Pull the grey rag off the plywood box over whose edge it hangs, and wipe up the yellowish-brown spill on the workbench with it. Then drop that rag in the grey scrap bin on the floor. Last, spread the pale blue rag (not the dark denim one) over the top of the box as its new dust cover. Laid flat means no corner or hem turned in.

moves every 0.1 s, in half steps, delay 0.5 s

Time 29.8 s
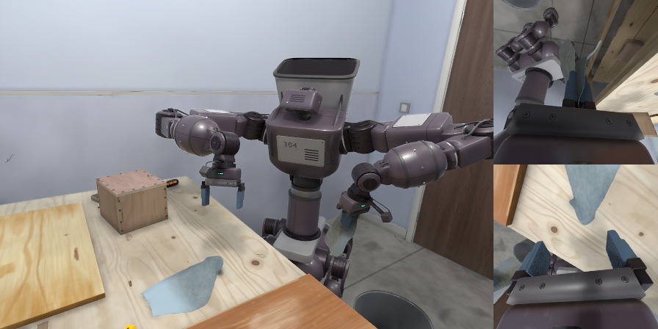C516 R486588445499597475403505525094e429541523 L588612464488597520413500450002e672533451

R484506488510508499500 L555540511495498497500e510476515
L568548518495500497500e519488525
L581556520493500495500e529498533
L588562522493500495500e530504535
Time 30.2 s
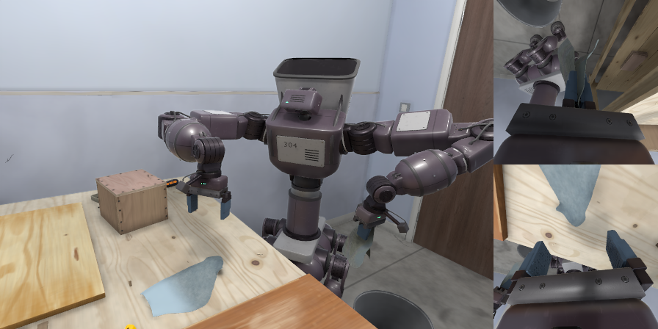C516 R478591439500600494408502539094e433543518 L604624468491598516413500450002e683534460

L588564519493500495500
L588562519493498495500
L589560521493498495500
L589562521492500497500
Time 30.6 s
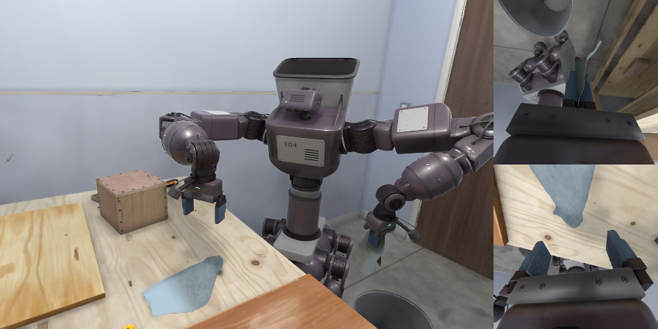C516 R475591437500600500410500543094e435543515 L617633471493599512413500450002e686531465

L586562520493500495500
L584560520493500495500
L575552517493500495500
L559540513495500497500
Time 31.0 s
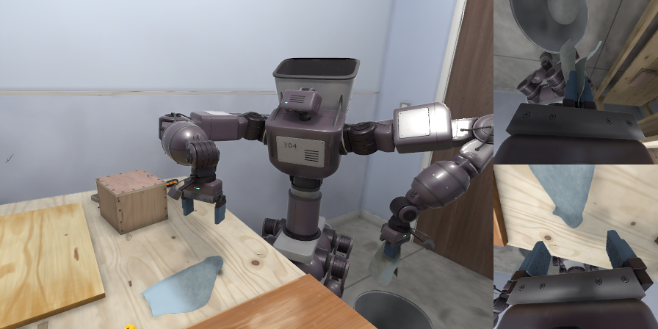C516 R475592437500600500410500543094e435544515 L635646475496600507414500450002e692532471

L536526508e507514505
L517512504
hold
hold
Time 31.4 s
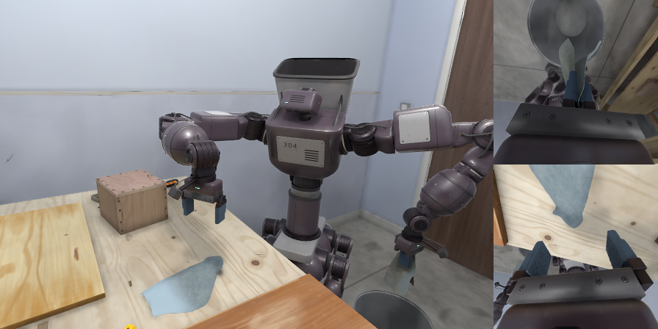C516 R475592437500600500410500543094e435544515 L653659479499600502413500450002e693534473

hold
hold
hold
hold
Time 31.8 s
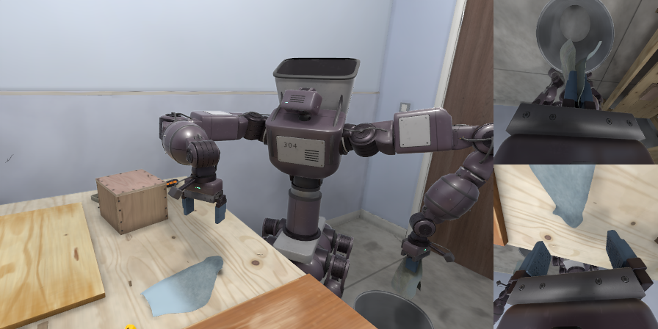C516 R476592437500600500410500543094e435543515 L660663481500600500413500450002e694537474

R494514490500502500466 L500498500499498498540
R485530476500506500500 L500496500499498498540
R476550460500512500500 L500496500500500500540
R470564447500516500500 L499498498500500500540
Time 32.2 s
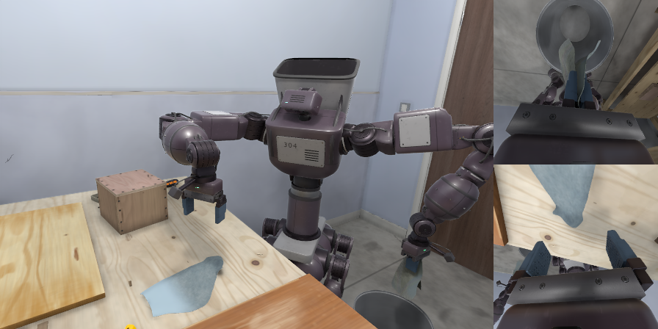C516 R476592437500600500410500543094e435543515 L660663481500600500413500450002e694537474

R466574439498516501500 L500500500500500500540
R463578436498518501500 L500500500500500500540
R465580441498518501500 L500500500500500500540
R470580447498516501500 L500500500500500500540
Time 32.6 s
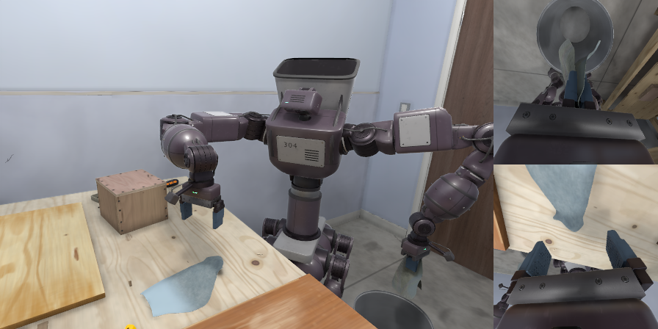C516 R474596434500600500411500546094e436545514 L660663481500600500414500450002e694537474

R481580466 L500500500500500500540
R491578484 L500500500500500500540
R496564495 L500500500500500500540
R499550498 L500500500500500500539
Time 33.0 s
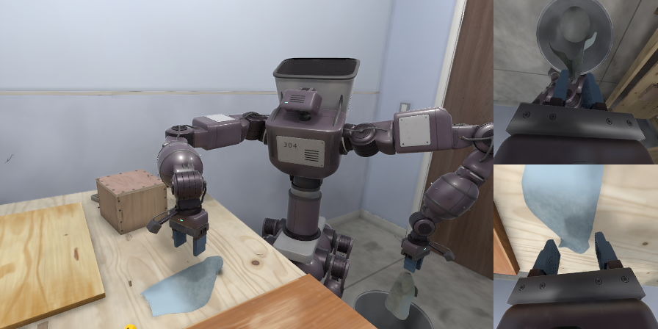C516 R467611421501600500417500556060e442553506 L660662481500600500413500450033e695537474

R500538500
R500532500
R500520500
hold
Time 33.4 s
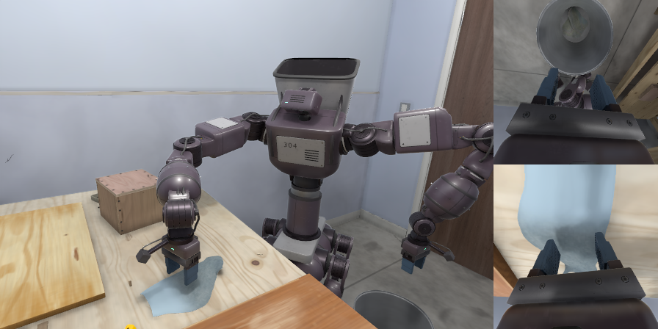C516 R463627415500600500421500561060e451563500 L660662481500600500413500450062e695537474

hold
hold
hold
hold
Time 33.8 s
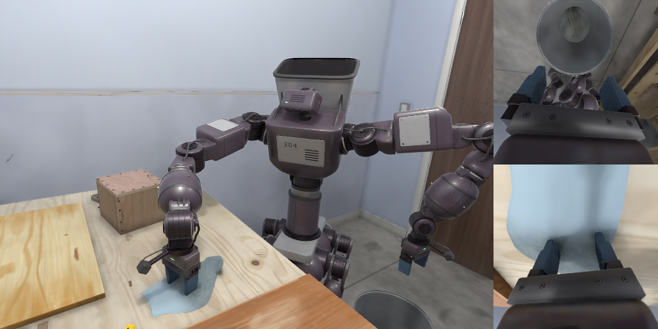C516 R464633415500600499420501561060e453567500 L660662481500600500413500450094e695537474

hold
hold
L498498494
hold
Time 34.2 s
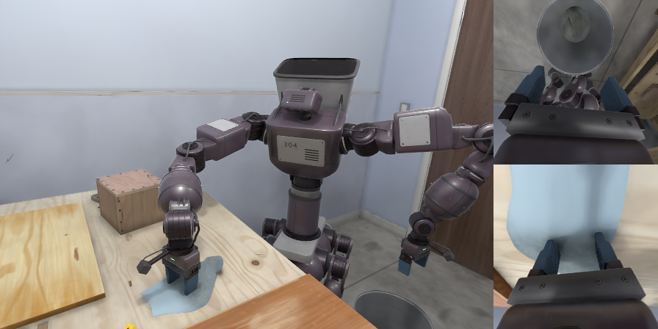C516 R464633415500600499420501561060e453567500 L660663481500600500413500450094e694537474

hold
hold
R498518501501500502490
R498520501501500502490
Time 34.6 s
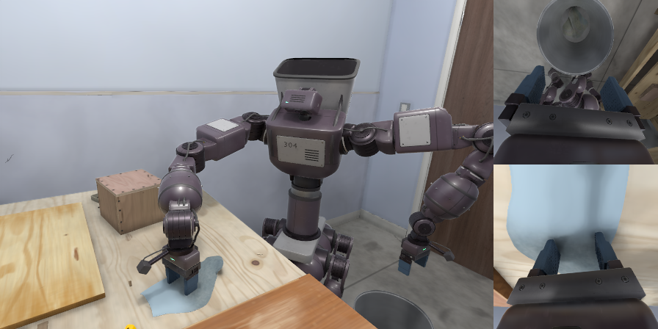C516 R464633415500600499420501561060e453567500 L660663481500600500413500450094e694537474

R498520501501500502490
hold
R498520501501500502490
R498520501501502502490
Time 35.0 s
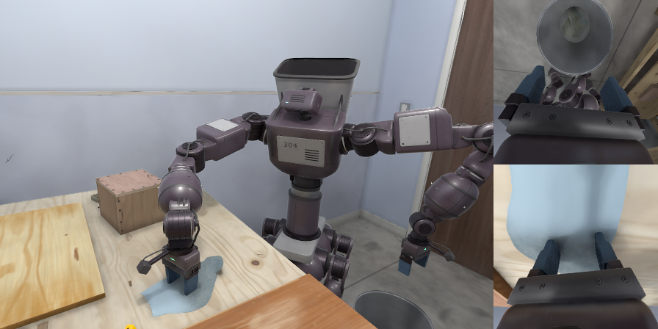C516 R464633415500600499420501561060e453567500 L660662481500600500413500450094e694537474

R497520503501502502490
R497520503501500502490
R497520503501500502490
R497520503501500502490
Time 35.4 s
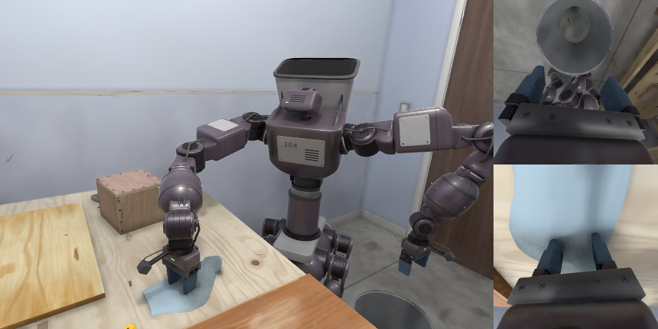C516 R464633415500600499420501561044e453567499 L660662481500600500413500450094e694537474

R497520503501500502490
R497518503501500502490
R497502505503500500493
R495480507503500500494
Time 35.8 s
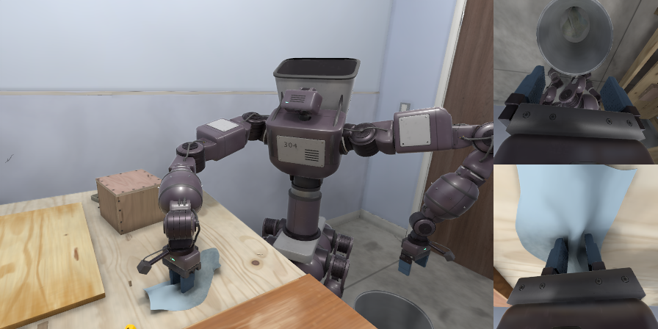C516 R464633415500600499421501561024e453567499 L660662481500600500413500450094e694537474

R491442508500500500495
R489404509497500500495
R485394516500500500500e470434521
R480402520
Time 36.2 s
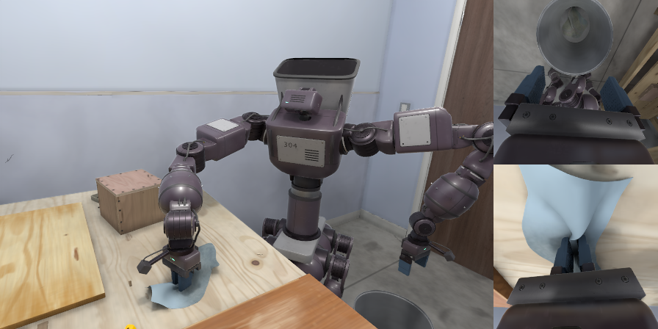C516 R464633415500600499421500561010e453567499 L660662481500600500413500450094e695537474

R473412526502504499500
R464418534502508499500
R453426546502516499500
R445434553500524500500
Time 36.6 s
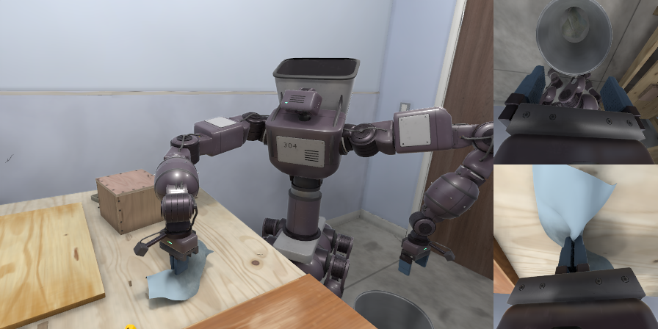C516 R462619417500600499421501561002e448561502 L660662480500600499413500450094e695536474

R435444562500528500500
R429450567502528499500
R426454570502526499500
R427454568502526499500
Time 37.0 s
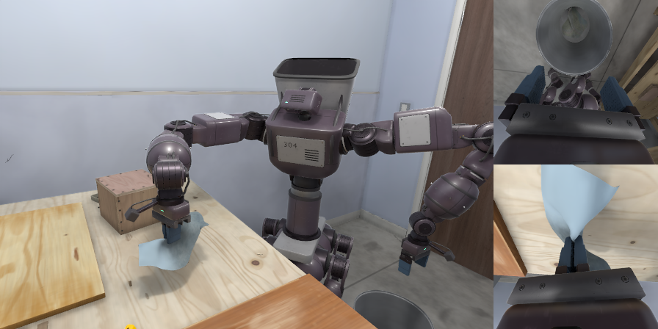C516 R455600423500600500423500564002e441549508 L660662480500600500413500450094e695537474

R426454570502528499500
R425456570500528500500
R424462571500528500500
R425466573503528500500
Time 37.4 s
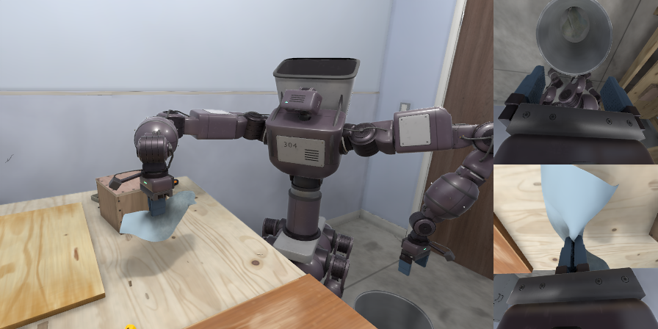C516 R441588436500600500437500578003e430542521 L660662480500600500413500450094e695537474

R427474571503530500500
R429480567500532500500e484482561
R432488565500534500500e489482560
R433492563500538500500
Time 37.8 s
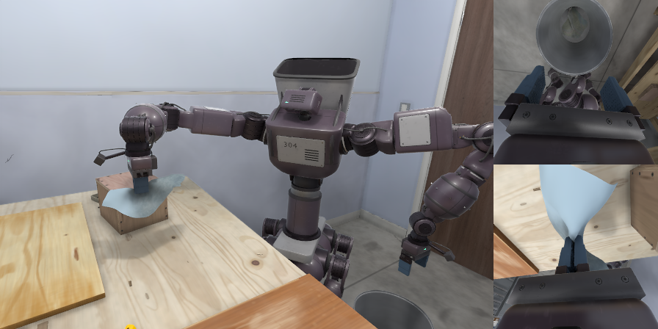C516 R426578450500600499453501588003e423537536 L660662480500600500413500450094e695537474

R433498563500540500500
R432502565500540500500
R432504565501538502500
R435504562501536502500
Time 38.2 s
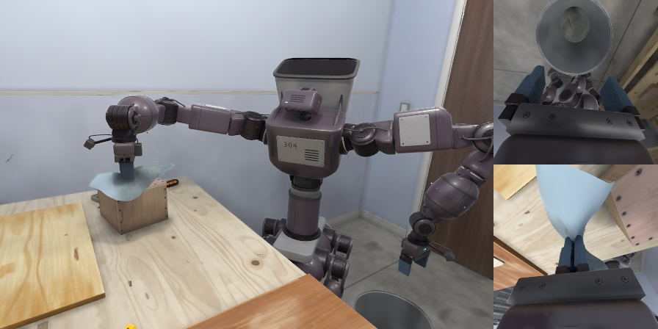C516 R410573465500600500474500597003e418533550 L660662480500600500413500450094e695537474

R445506550500530500500
R460504537500522500500
R479504521500512500500
hold
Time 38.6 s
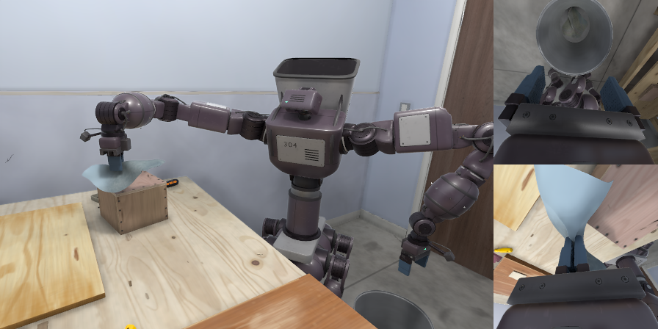C516 R396572478500600500502500600003e417531562 L660662480500600500413500450094e695537474

hold
R500500497
R500502500
R503510513 L500500500
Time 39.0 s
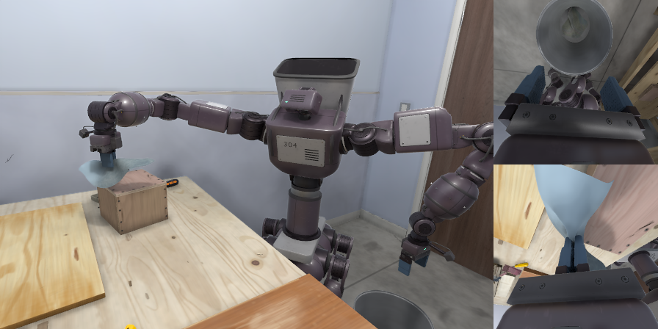C516 R386573487500600500521500598003e416530569 L660662480500600500413500450094e695537474

R506522529
R510534545
R514540556502500499500
R515538563509500498500
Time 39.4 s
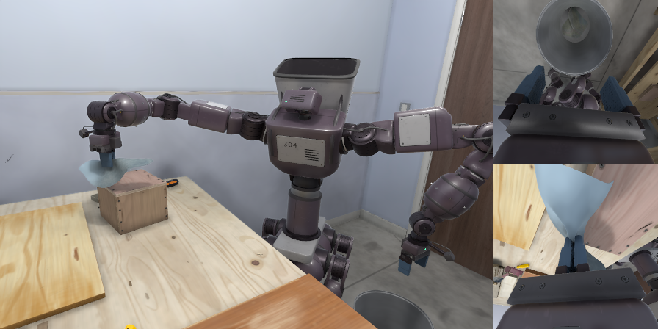C516 R385573487500600500522500598003e416530570 L660662480500600500413500450094e695537474

R516528568517500496500
R516520571524502495500
R517514575529502494500
R517510575532500491500
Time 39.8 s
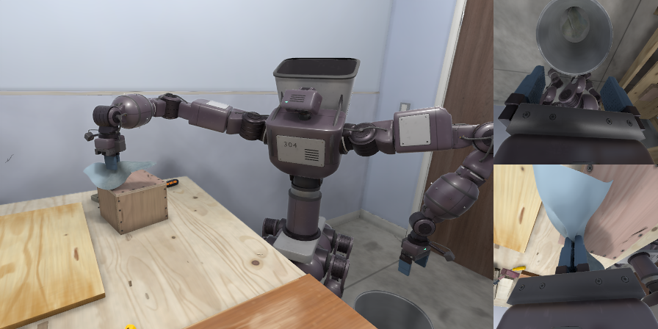C516 R387578494500600500521500598003e416530576 L660662480500600500413500450094e695537474

R517508575532500491500
R516510571532500491500
R515510563529500494500
R509514532
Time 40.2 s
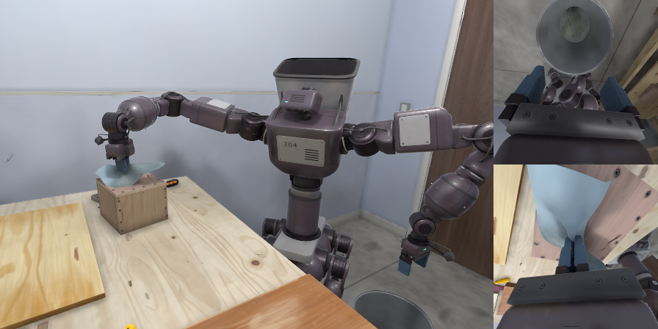C516 R390584508502599513522487597003e417528585 L660662480500600500413500450094e695537474

R500520500500500500500
R495522476487500503500
R491522465478500506500
R491518463470500508500
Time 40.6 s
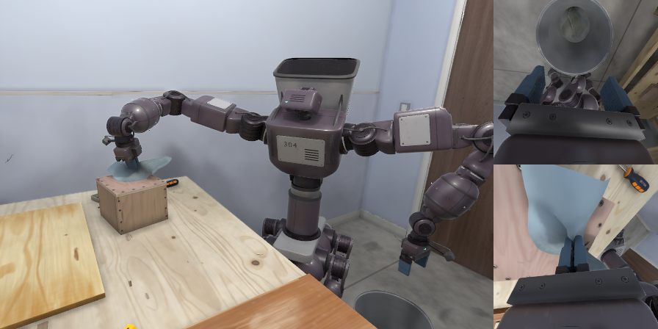C516 R393586524508594534520465591003e418527589 L660662480500600500413500450094e695537474

R491516465465500509500
R492514470464500507500
R493512474467500508500
R494516481476500505500
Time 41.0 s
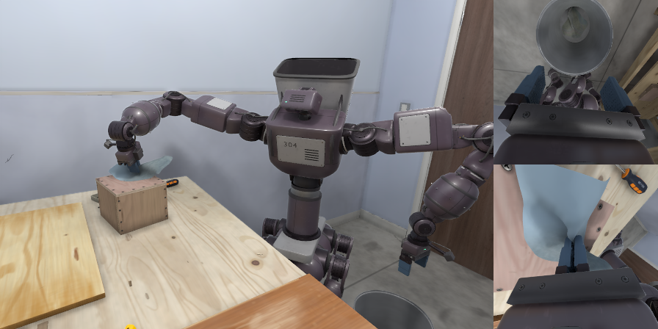C516 R394590523507594533520467592003e418528590 L660662480500600500413500450094e694537474

R498520489484500503540
R499516496493500501540
R499510498498500501540
R499510498500500500540
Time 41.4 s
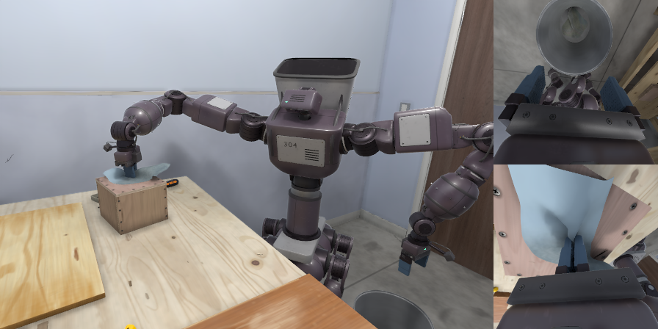C516 R392593516502600509522490597003e419527592 L660662480500600500413500450094e695537474

R500510500502500499540
R501510502502500499540
hold
hold
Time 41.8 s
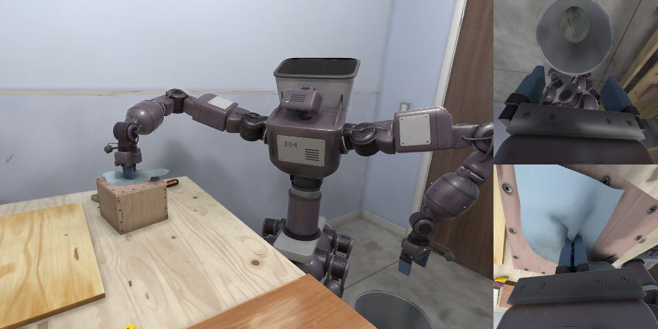C516 R392594515500600499522501598003e419526595 L660662481500600500413500450094e694537474

hold
hold
hold
hold
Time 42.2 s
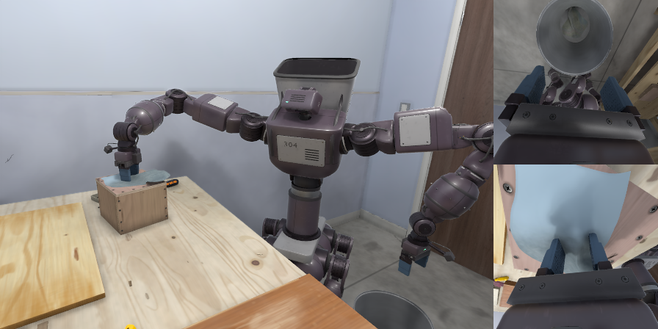C516 R391594514500600499522501598043e419526595 L660662481500600500413500450094e694537474

R500492503
R501472502
R502442499
R509418498500500500534
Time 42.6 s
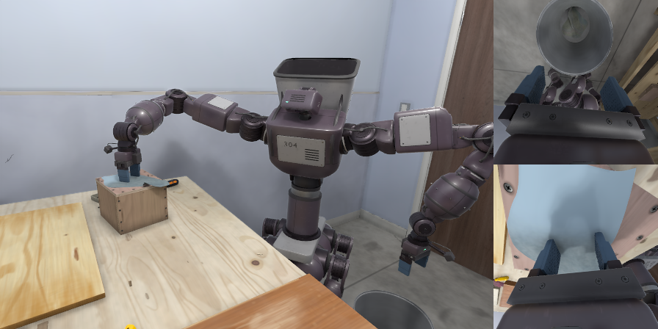C516 R392594514500600499522501598059e419526595 L660662481500600500413500450094e694537474

R520412496
R537416491
R556422486
R568426484
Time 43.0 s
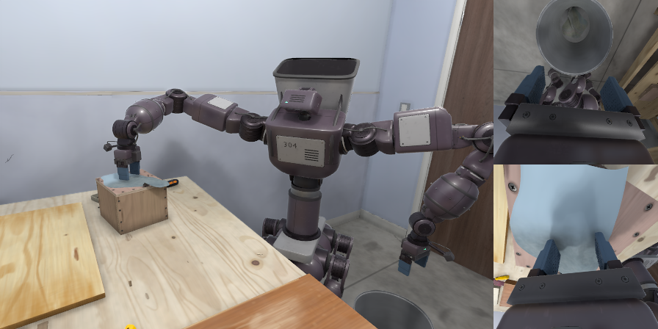C516 R392591514500600500521500598060e420525595 L660662480500600500413500450094e694537474

R572434483
R567440482
R554454485
R536468490
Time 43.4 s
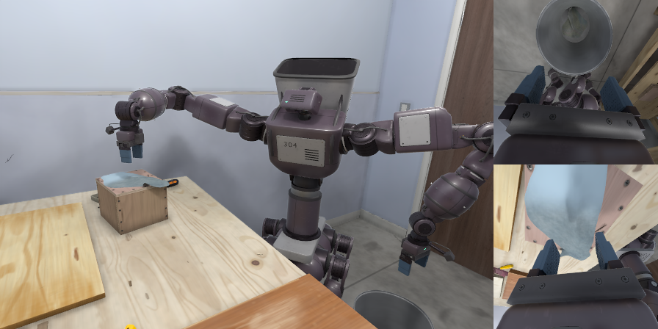C516 R397573513500600500522500598068e421522598 L660662480500600500413500450094e695537474

R517484496
hold
R500502500
hold
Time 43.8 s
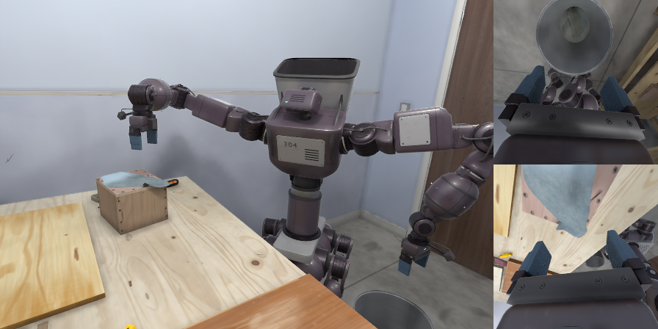C516 R411559510500600499522501598094e421521597 L660662480500600500413500450094e694537474

hold
hold
R500500500
hold
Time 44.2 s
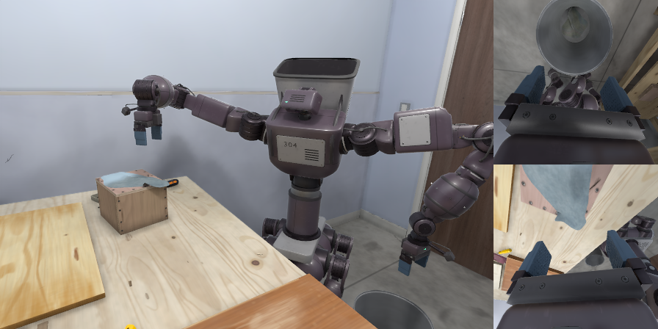C516 R415556509500600500522500598094e421521596 L660662480500600500413500450094e695537474

hold
hold
hold
hold
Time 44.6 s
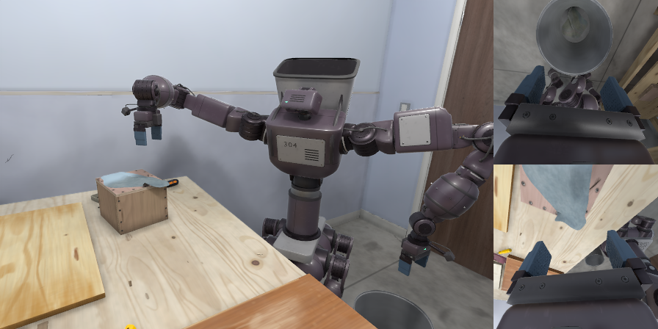C516 R415556509500600500522500598094e421521596 L660662480500600500413500450094e695537474

hold
hold
hold
hold
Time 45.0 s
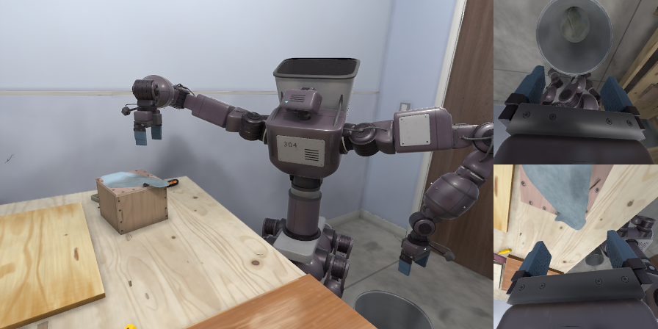C516 R415556509500600500522500598094e421521596 L660662480500600500413500450094e695537474

hold
hold
hold
hold
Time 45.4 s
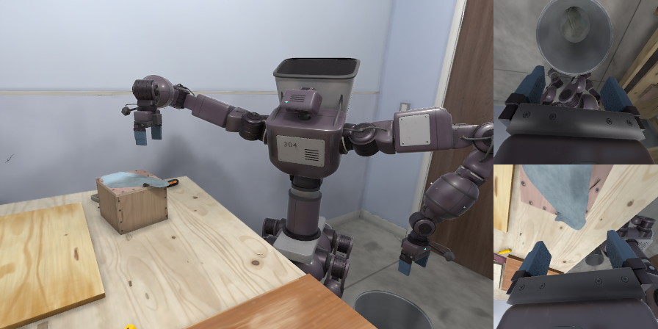C516 R415556509500600500522500598094e421521596 L660662480500600500413500450094e695537474

done
